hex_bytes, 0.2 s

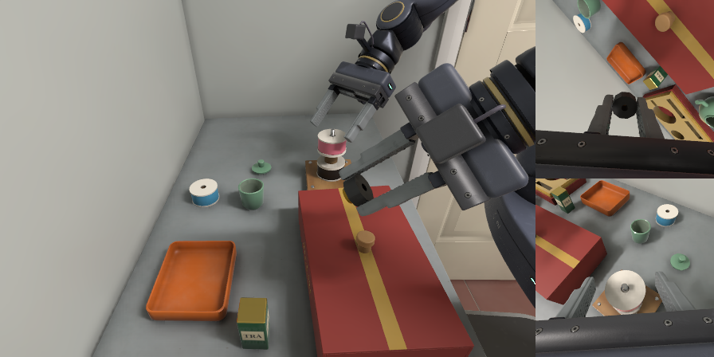R 106 289 561, -59 67 -45, -61 0 80, 78. L 83 206 261, -72 66 19, 34 58 -73, 30. Base. Camera 415, -4 58 81, 100 6 0

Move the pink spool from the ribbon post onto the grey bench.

7818088BA8008008004A7800800800800800800FFF800800800
